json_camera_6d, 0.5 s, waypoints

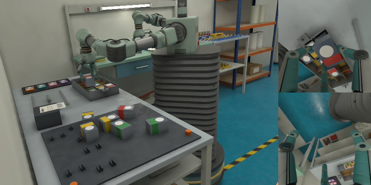R 9 -350 1785, 7 94 34, -40 34 -85, 142, tips 0 -82 147, 71 41 147, -71 41 147. L -288 -89 1339, 7 94 33, -89 22 -41, 62, tips 0 43 146, 32 -19 146, -32 -19 146. Base. Camera 478, -8 -94 -34
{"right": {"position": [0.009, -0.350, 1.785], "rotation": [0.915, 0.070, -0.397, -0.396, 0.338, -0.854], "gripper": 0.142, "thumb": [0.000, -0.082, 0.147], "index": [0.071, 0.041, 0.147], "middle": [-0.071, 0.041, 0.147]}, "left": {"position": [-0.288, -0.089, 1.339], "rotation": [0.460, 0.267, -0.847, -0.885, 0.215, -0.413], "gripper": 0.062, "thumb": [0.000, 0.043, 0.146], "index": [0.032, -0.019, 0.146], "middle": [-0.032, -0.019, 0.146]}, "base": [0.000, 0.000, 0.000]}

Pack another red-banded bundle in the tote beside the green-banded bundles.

{"right": {"position": [0.009, -0.351, 1.786], "rotation": [0.915, 0.070, -0.397, -0.396, 0.337, -0.854], "gripper": 0.142, "thumb": [0.000, -0.082, 0.147], "index": [0.071, 0.041, 0.147], "middle": [-0.071, 0.041, 0.147]}, "left": {"position": [-0.327, -0.096, 1.417], "rotation": [0.523, 0.256, -0.813, -0.850, 0.231, -0.474], "gripper": 0.047, "thumb": [0.000, 0.033, 0.144], "index": [0.029, -0.012, 0.145], "middle": [-0.030, -0.011, 0.145]}, "base": [0.000, 0.000, 0.000]}
